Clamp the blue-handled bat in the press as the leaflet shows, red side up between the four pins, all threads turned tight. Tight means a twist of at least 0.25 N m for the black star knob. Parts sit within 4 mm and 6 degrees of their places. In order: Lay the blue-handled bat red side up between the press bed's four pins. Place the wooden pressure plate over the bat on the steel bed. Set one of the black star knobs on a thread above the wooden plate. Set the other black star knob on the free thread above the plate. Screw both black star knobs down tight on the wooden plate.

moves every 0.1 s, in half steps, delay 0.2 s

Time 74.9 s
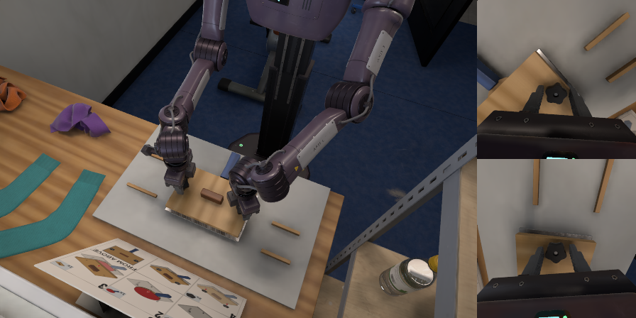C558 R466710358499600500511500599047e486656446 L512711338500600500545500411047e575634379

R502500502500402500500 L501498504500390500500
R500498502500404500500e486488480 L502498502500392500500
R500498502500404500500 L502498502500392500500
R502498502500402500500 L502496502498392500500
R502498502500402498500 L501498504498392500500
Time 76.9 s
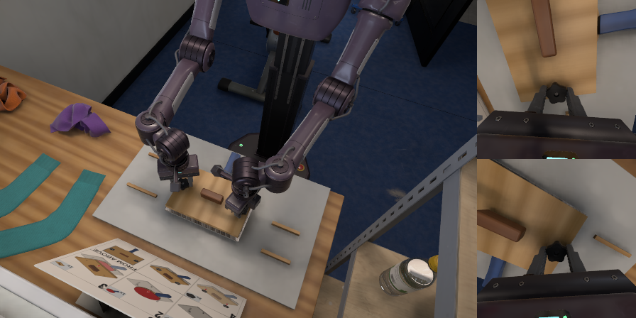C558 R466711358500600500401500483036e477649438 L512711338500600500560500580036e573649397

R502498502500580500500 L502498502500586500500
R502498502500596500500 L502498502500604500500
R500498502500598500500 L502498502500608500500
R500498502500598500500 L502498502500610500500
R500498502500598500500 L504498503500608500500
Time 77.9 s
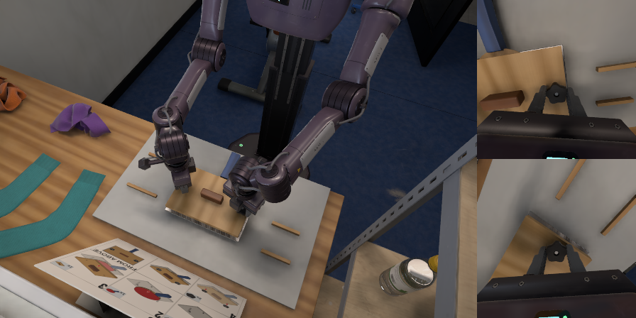C558 R466711358500600500480500598036e485654444 L512711338500600500573500432036e574638383

R499498504500598500500 L504498503500608500500
R499498504500598500500 L504498503500608500500
R499498504500596500500 L504498503500608500500
R499498504500596500500 L504498503500608500500
R499498506500598500500 L504498503500608500500
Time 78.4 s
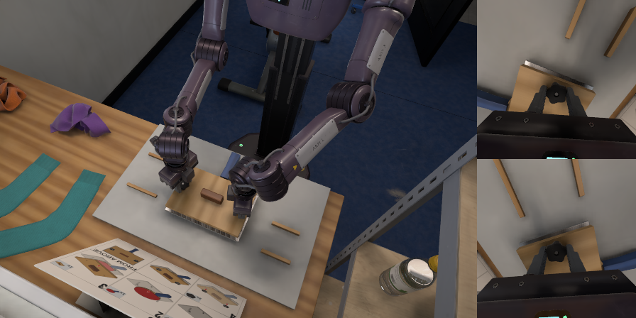C558 R466711358500600500567500574036e487656447 L512711338500600500479500402036e575633378

R499498506500598500500 L504498503498608500500
R501498506502598500500 L504498503498608500500
R501498506502598500500 L504498503498608500500
R501498506502598500500 L504498503498608500500
R501498506500598500500 L502498502500610500500
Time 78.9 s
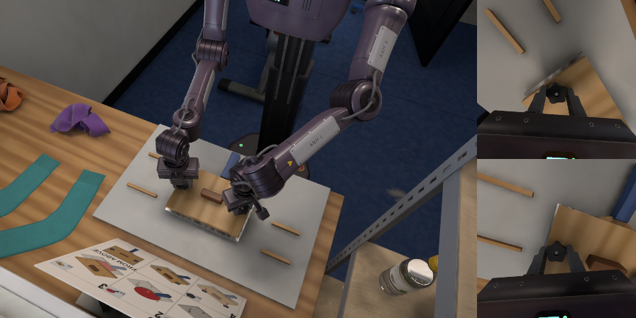C558 R466711358500600500600500491036e488656446 L512711338500600500406500467036e576629375

R501498506500598500500e506484471 L502498502500610500500
R501498506502598500500 L502498502498608502500
R503498504502598498500 L502498502498608502500
R503498504500598498500 L502498502500608500500
R503498504500596500500 L502498502500608500500
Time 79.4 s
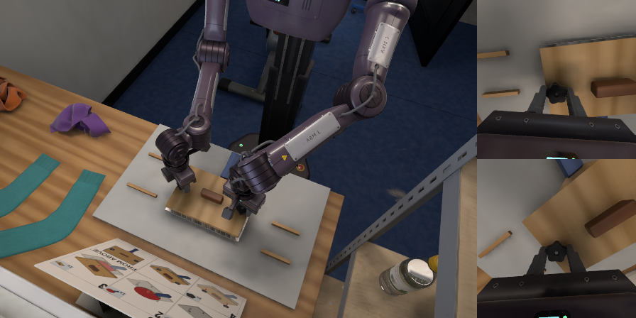C558 R466711358500600500551500414036e489654442 L512711338500600500424500565036e576624372

R501498504500598500500 L502498502500608502500
R503498504500592500511 L502498502500602502511
R503498504500556500500 L502498502500564500500
hold
hold
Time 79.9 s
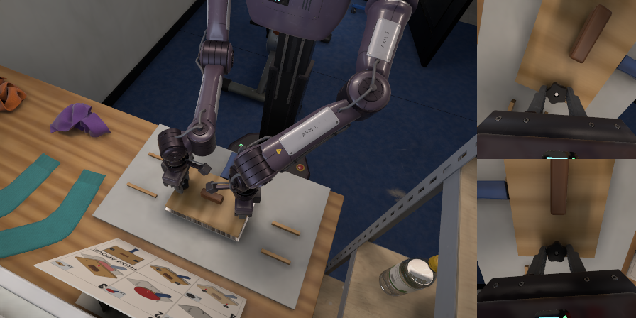C558 R466711358500600500466500406036e492649435 L512711338500600500510500600036e575619369

R502496502
hold
R500498502500500500500
hold
hold
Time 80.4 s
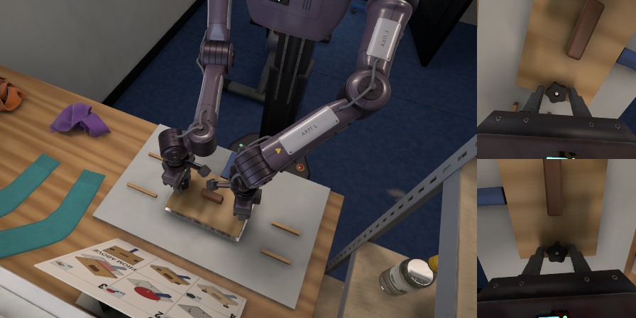C558 R466711358500600500464500407047e492649435 L512711338500600500513500599047e575618369

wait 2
R499496504500458500500 L501498504500456500500
R499498504500416500500 L501498504500410500500
R499498504500402500500 L501498504500392500500
R500496502500402500500 L501498504498390500500
R501498504500402500500 L501498504498390500500
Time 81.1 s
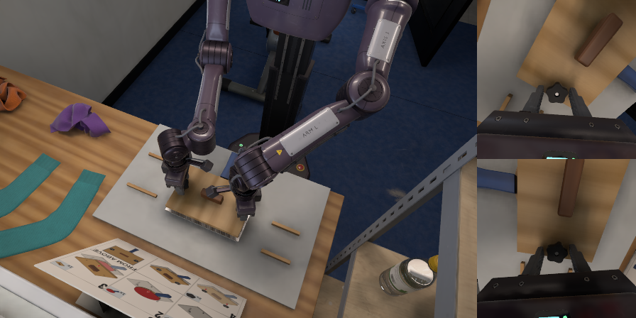C558 R466711358500600500494500400047e491651437 L512711338500600500480500598047e575620370

R501498504500404498500 L504498503500392500500
R499498504500404498500 L502498502500392500500
R500498502498404500500 L502500502500392500500
R502500502498402500500 L501500504500392500500
R500498502500402500500 L501498504500392500500
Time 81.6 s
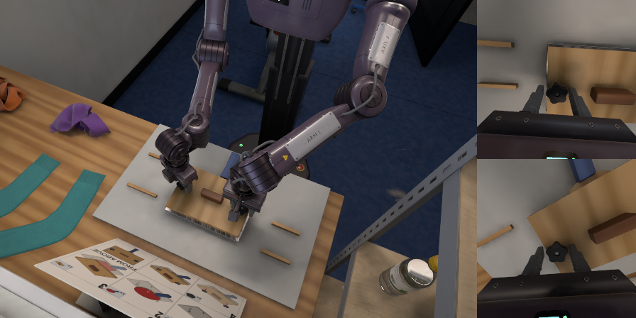C558 R466711358500600501577501436047e488654443 L512711338500600500405500533047e576625372

R500498502500404500500 L501496504500390500500
R500498502500404500500 L502498502500390500500
R502498502500402500500 L502498502500392500500
R502498502500402500500 L502498502500392500500
R500498502500404498500 L501498504500392500500
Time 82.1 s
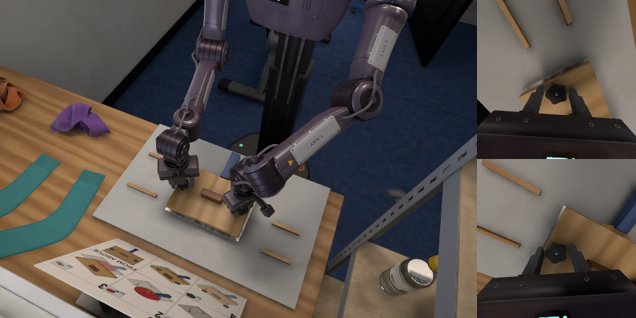C558 R466711358499600501597500523047e487656447 L512711338500600500424500435047e576629375

R500498502500404498500 L501498504500392500500e490518517
R502498500498402500500 L502498502500392498500
R502498500498402500500 L504500503500392498500
R502498502500402500500 L501498504500390500500
R500498502500404500500 L502498502498390500500
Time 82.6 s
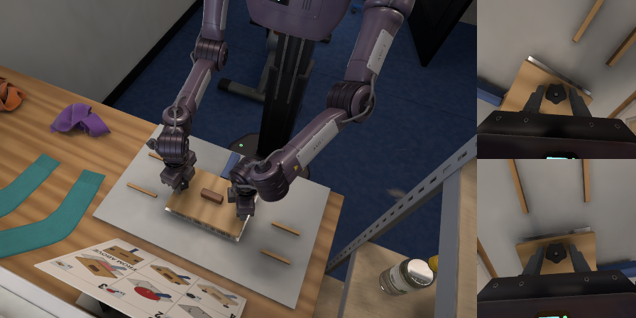C558 R466711358499600500539500592047e486656447 L512711338500600500516500401047e575634379

R502500502500404500500 L502498502498392500500
R502498502500402500500 L501498504500392500500
R499498504500402500500 L501498504500392500500
R499498504500404498500 L502498502500392500500
R502498502500404498500e481484477 L502498502500392500500
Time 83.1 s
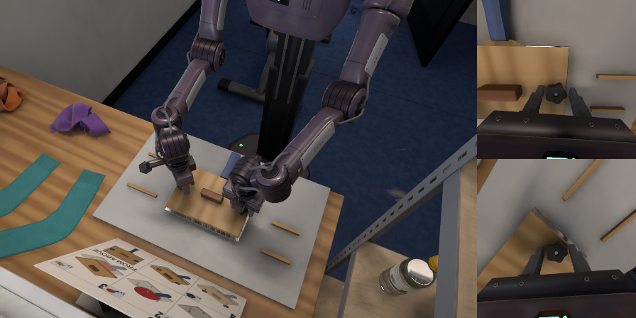C558 R466711358499600500449500586047e484654444 L512711338500600500593500464047e574639384

R502498502500402500500 L502498502498392500500
R502498502500402500500 L501498504498392500500
R502496502500410500500 L501496504498400500500
R499498504500446500500 L501498504500438500500
R501498504500482500500 L502498502
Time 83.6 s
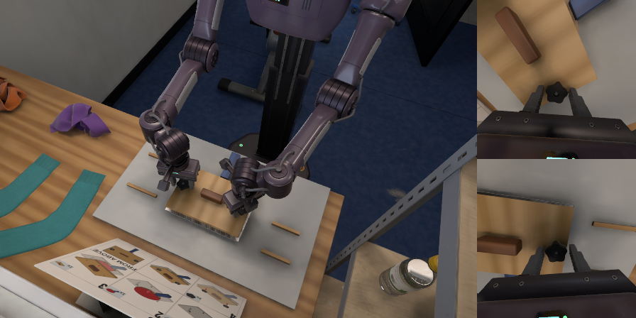C558 R466711358500600499400500510047e479650439 L512711338500600501579499562047e573646393

hold
R502496500500500500480 L502498502498502500480
L502498502
hold
hold
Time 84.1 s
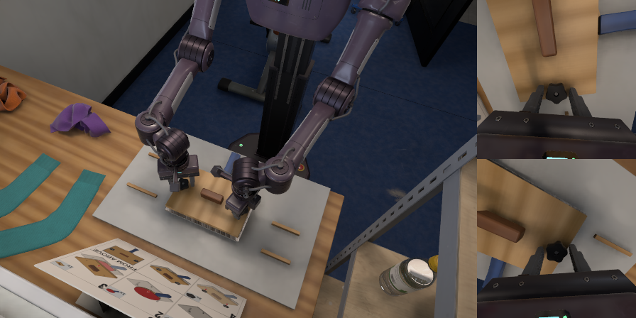C558 R466711358500600499401500485047e476648438 L512711338500600500559499581047e573648396

hold
hold
R501498504500508500500 L502498502500506502500
R501498504500538500500e513506506 L502498502500542500500
R502498502500572500500 L502498502500582500500
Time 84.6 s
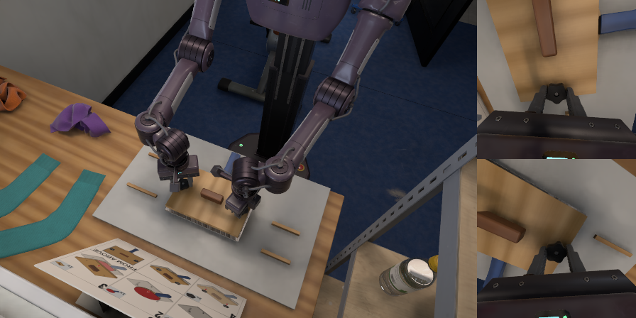C558 R466711358500600499401500485036e476648438 L512711338500600500559500581036e573648396

R502498502500588500500 L502498502500600500500
R502498502500590500500 L501498504500602500500e504468456
R501498504500590500500 L501498504500602500500
R501498504500590500500 L501498504500602500500
R499498504500590500500 L503498504500600500500
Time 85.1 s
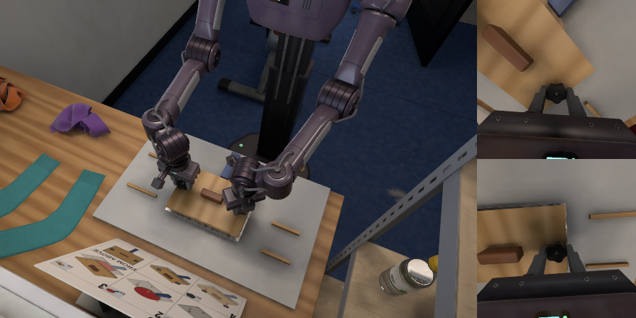C558 R466711358500600499411500545036e481652441 L512711338500600500597500523036e573643389

R499498504500590500500 L503498504500600500500
R499498504500588500500 L503498504500602500500
R499498504500588500500 L504498503500602500500
R499498504500590500500 L504498503500602500500
R499498504500590500500 L504498503500602500500
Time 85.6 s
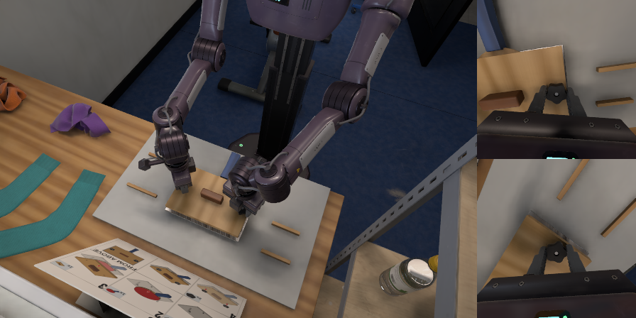C558 R466711358500600500476500597036e485655445 L512711338500600500574500433036e575637382

R499498504500588500500 L504498503500600500500
R499498504500588500500 L504498503500600500500
R499498504500590500500 L504498503500602500500
R499498504500590500500 L504498503500602500500
R501498504500588500500 L504498503500602500500
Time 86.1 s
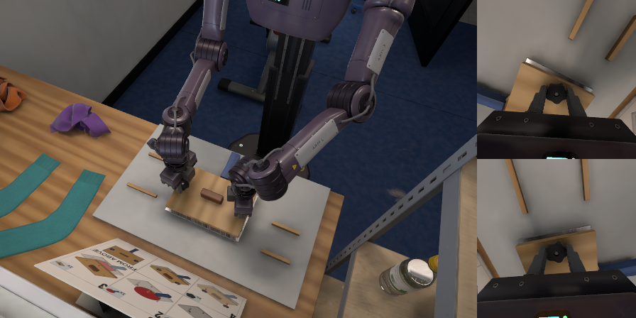C558 R466711358500600500557500582036e487656447 L512711338500600500487500401036e576633378

R501498504500590500500 L504498503500602500500
R501498504500590500500 L504498501500602498500
R501498504500588500500 L504498501500600498500
R501498504500588500500 L504498501500600500500
R501498504500590500500 L504498501500602500500
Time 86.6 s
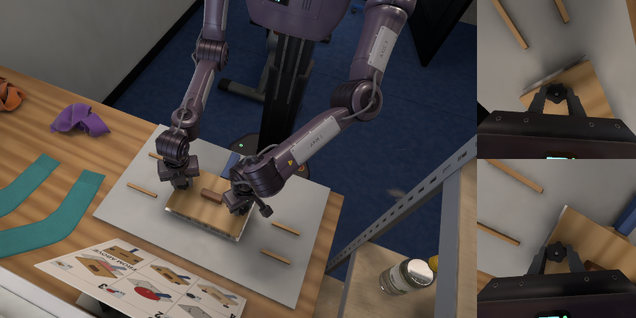C558 R466711358500600500599500510036e488656446 L512711338500600500411500455036e576628374

R501498504500590500500 L502498500498602500500
R501498504500586500500e505486474 L502498500498598500500
R501498504500576500500 L502498500498584500500
R501498504500564500500 L502498500498568500500
R501498504500560500500 L502498500498560500500
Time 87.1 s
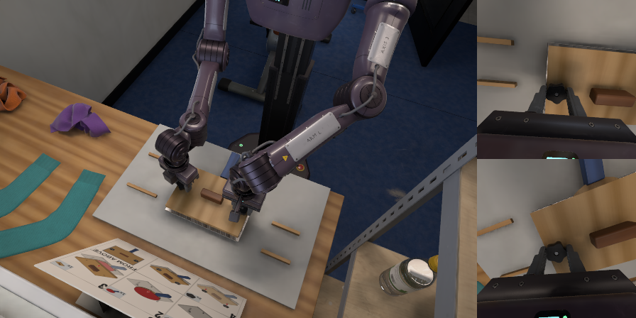C558 R466711358500600500574500432036e489654443 L512711338500600500412500547036e576624372

R501498504500560500500 L502498502498560500500
R501498504500560500500 L502498502498560500500
R501498504500560500500 L502498502498560500500
R501498504500560500500 L502498502500562500500
R501498504500562500500 L502498502500562500500
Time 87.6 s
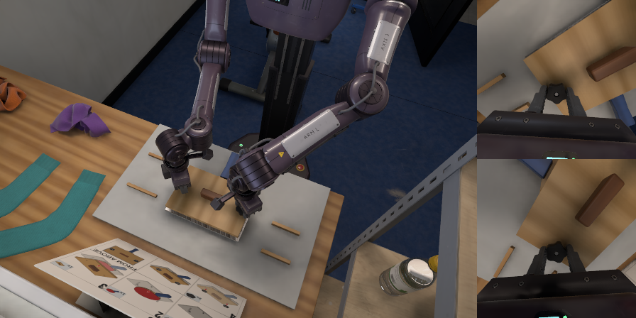C558 R466711358500600500524500403036e490652440 L512711338500600500454500589036e576621370

R501498504500562500500 L502498502500562502500
R501498504500560500500 L500498502498560502500
R499498504500540500500 L500498502498540500500
L498498502500518500500
hold
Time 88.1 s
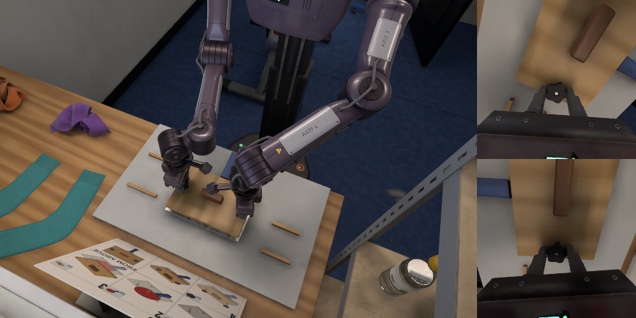C558 R466711358500600500471500404037e492650436 L513711338500600500506500600037e576618369

hold
R501498504500500500500
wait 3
R499498504500500500519 L500498502498502502519
hold
L500498502500500500500
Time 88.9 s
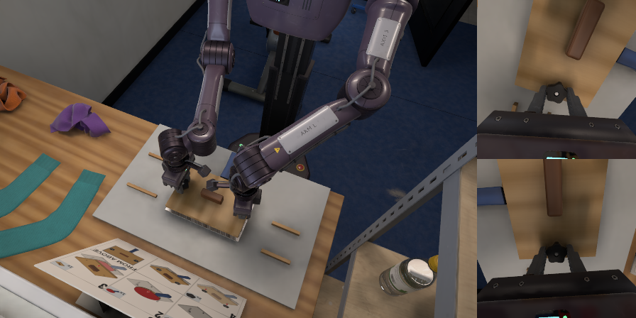C558 R466711358500600499465500406037e492649435 L512711338500600501513499599036e575618369

hold
hold
R502496502
hold
R502496502500502500500e496500499
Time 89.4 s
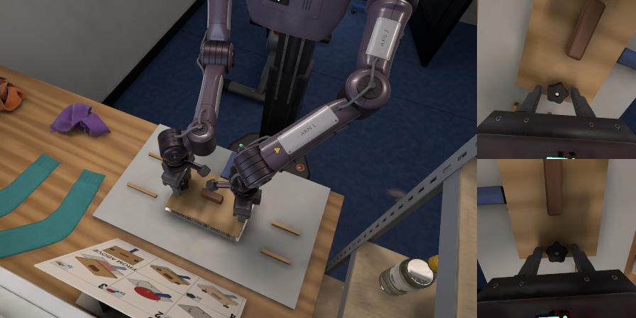C558 R466711358501600500464500407056e492649435 L512711338500600500513499599055e575618369

Re489508511
Re488512517
Re489510519
R499498504500500500500e492508517
Re494508513 L501498504
